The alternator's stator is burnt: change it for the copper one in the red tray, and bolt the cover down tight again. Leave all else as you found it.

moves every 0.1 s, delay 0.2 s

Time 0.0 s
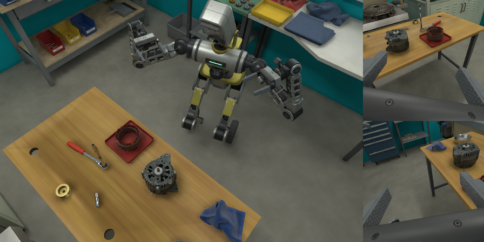C555 R468716501551528419417494445110e436771560 L578716452409528469477528593110e649768458

hold
R500499500 L500499500
R500495500e500495500 L500495500e500495500
R500490500e500490500 L500490500e500490500
R500486500e501486500 L500486500e499486500
R500482500e501482500 L500482500e499483500
R500478500e500478500 L500478500e500478500
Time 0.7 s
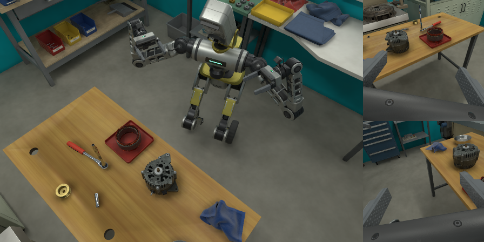C555 R468713501551528419417494445110e436768560 L578713452409528469477528593110e649766458

R500475500e498475501 L500475500e502474499
R500474500e497474502 L500474500e504473499
R500477500e498477501 L500477500e502476500
R500479500e500480500 L500479500e500479500
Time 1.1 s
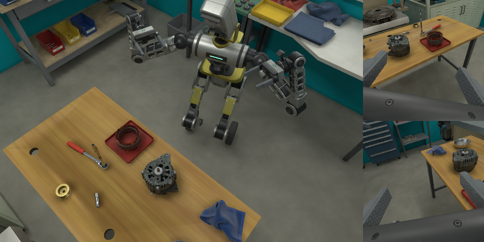C555 R468704501551528419417494445110e435759560 L578704452409528469477528593110e649756458

R500480500e500480500 L500480500e499480500
R500481500e500481500 L500481500e499481500
R500482500e500482499 L500481500e500482500
R500481500e500482499 L500481500e500482500
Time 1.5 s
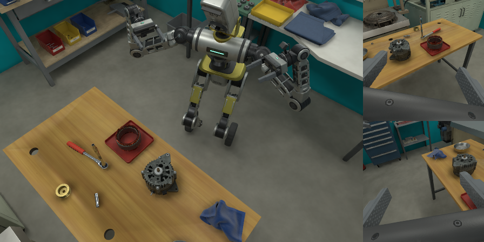C555 R468694501551528419417494445110e435749560 L578694452409529469477528593110e650746458

R500481500e501481500 L500482500e500482500
R500481500e501482500 L500482500e499482501
R500480500e501480500 L500480500e499480500
R500479500e500479500 L500478500e500478500
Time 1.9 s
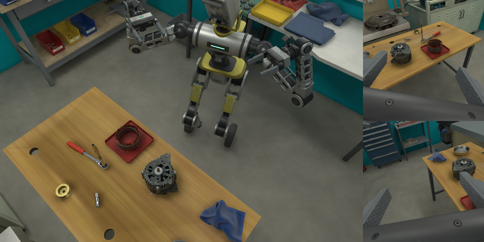C555 R468686501551528419417494445110e435741560 L578686452409528469477528593110e650738458

R500478500e500478500 L500478500e501478500
R500478500e500478500 L500478500e500478500
R500479500e500479500 L500479500e499479500
R500480500e500480500 L500480500e499480500
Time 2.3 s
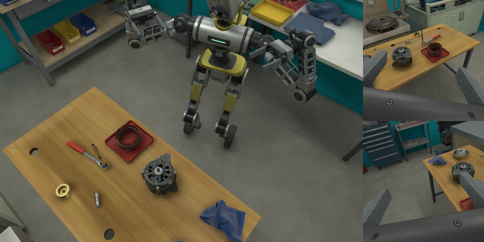C555 R468676501551528419417494445110e435731560 L578677452409528469477528593110e650729458

R500481500e500481499 L500481500e500481500
R500481500e500481499 L500481500e500481500
R500481500e500481500 L500481500e500481500
R500481500e500481500 L500481500e500481500
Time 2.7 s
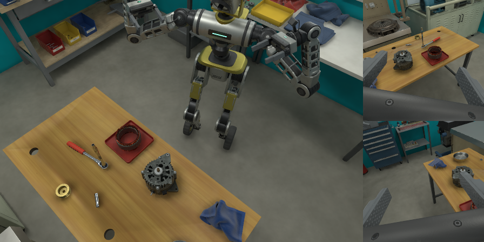C555 R468667501551528419417494445110e435722560 L578668452409528469477528593110e650720458

R500481500e500481500 L500481500e500481500
R500481500e500481500 L500481500e500481500
R500483500e501483500 L500482500e499483500
R500486500e503487498 L500486500e497487501
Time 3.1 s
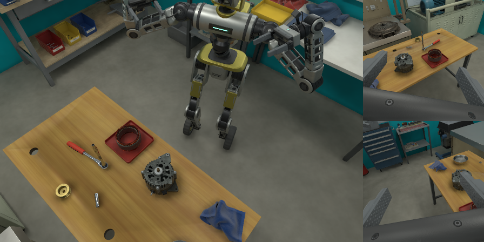C555 R468659501551528419417494445110e435714560 L578659452409528469477528593110e650712458

R500491500e503492498 L500491500e496493501
R500496500
hold
hold
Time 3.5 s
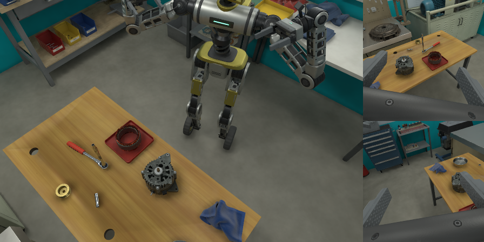C555 R468653501551528419417494445110e436708560 L578653452409528469477528593110e649706458

hold
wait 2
R502500498500499499500
R505500495501497497500
R509500491502495495500
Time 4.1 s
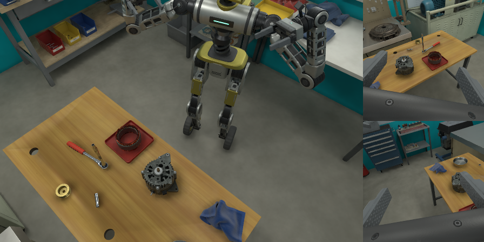C555 R468653501551528419417494445110e436708560 L578653452409528469477528593110e649706458

R512500488503494493500e499498501
R515501485504493491500e499499502
R517502482504491488500e500500502
R519503479505490485500e500500501
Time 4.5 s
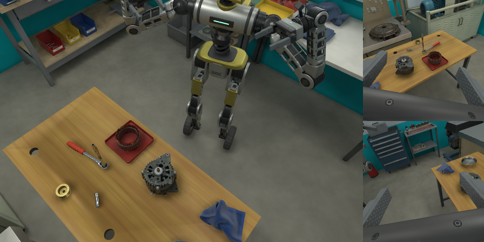C555 R472653498559527423420502440110e436708559 L578653452409528469477528593110e649706458

R520505477507491482500e501501500
R520507474509492480500e500500500
R518510472511493478500e500500501
R516513470513495476500e500500502
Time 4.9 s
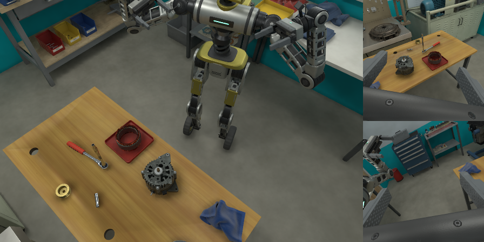C555 R480655489573518435432524430110e436707560 L578653452409528469477528593110e649706458

R513517468514497475500e501500502
R510522466515499475500e501501502
R508528466517502476500e500501503
R505535467519504477500e500500504
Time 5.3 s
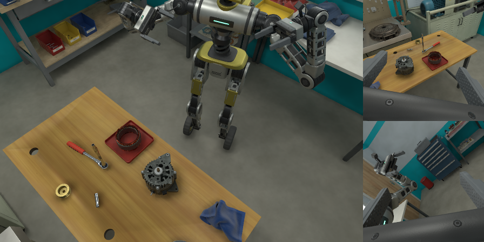C555 R487660476582502443453557433110e436707560 L578653452409528469477528593110e649706458

R502540468520506478500e500500504
R500544471520508481500e501501504
R499548475519509484500e500499504
R498549480518509486500e500499504
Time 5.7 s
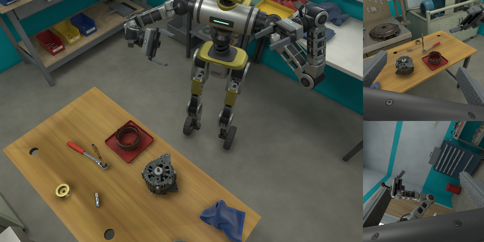C555 R490675461578490438476586455110e436708561 L578653452409528469477528593110e649706458

R498547485517508488500e500500504
R498543490515508491500e500499503
R498537493513507494500e500499503
R498529496510505495500e500499502
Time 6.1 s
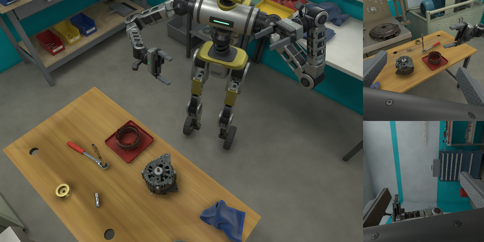C555 R489696452567492426493598483110e436708562 L578653452409528469477528593110e649706458

R498520498507503497500
R499511499504502499500
hold
hold
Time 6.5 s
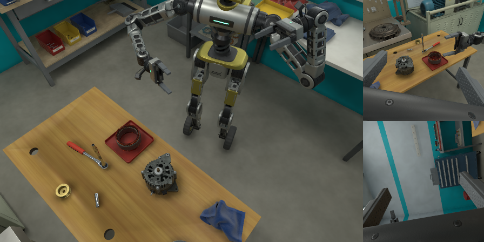C555 R488709450561499421500600499110e436708563 L578653452409528469477528593110e649706458

R500500500
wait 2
L499500500501500500500
L498500498503500500500
L497501496506500501500e498499498
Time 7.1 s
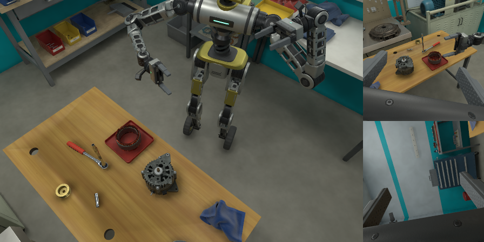C555 R488710450560500420500600500110e436708563 L578653452409528469477528593110e649706458

L496502495510500501500e496499496
L494503493513499501500e496498496
L492504491515499500500e496497495
L490506490518498500500e494496494
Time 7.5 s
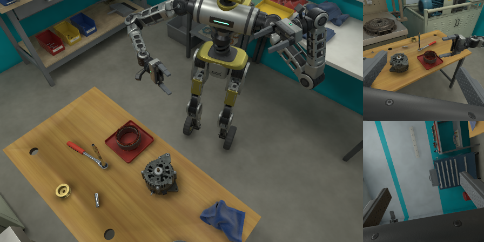C555 R488710450560500420500600500110e436708563 L577653450409530472477519595110e648705457

L488507488521497500500e493496493
L486509487523497499500e493495493
L485511486525496498500e492495492
L483514484527494497500e492494492
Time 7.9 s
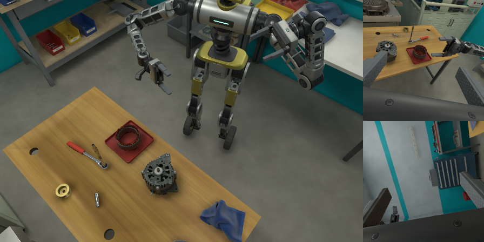C555 R488710450560500420500600500110e436708563 L572656445410538480474489596110e646704455

L481516483528493495500e491493491
L480519484530492493500e491492491
L479523484531489492500
L479527483531487490500
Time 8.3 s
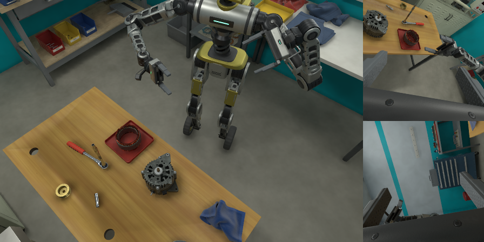C555 R488710450560500420500600500110e436708563 L564663438414550490464453581110e642701451

L480530483530485488500e489490491
L481533483530483486500e490488491
L483536483529481484500e489487491
L486538483527478482500e490488492
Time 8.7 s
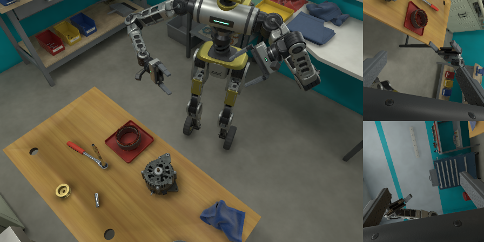C555 R488710450560500420500600500110e436708563 L556673432422563500445432549110e638697447

L489540483525476481500e491488493
L493542484523474480500e490487493
L498543483521473479500e491488494
L504542482518471478500e491486494
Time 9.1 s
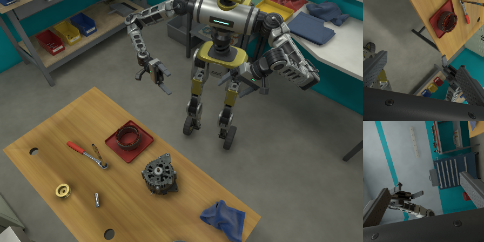C555 R488710450560500420500600500110e436708563 L549692424443582509418443492110e633692444

L509541482514470477500e492487495
L514539482511470477500e491487495
L519536481508469478500e493486496
L523532480506469479500e495485497
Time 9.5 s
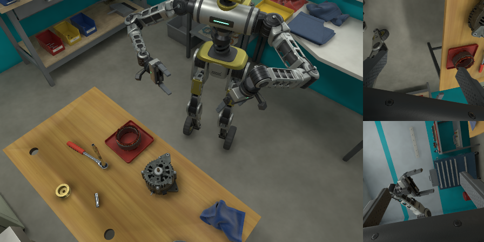C555 R488710450560500420500600500110e436708563 L552711416468594512419480445110e629686441

L526528481503470479500e494486497
L528524481501471480500e495488498
L530520482499473481500e495488498
L531516483497475482500e497489499
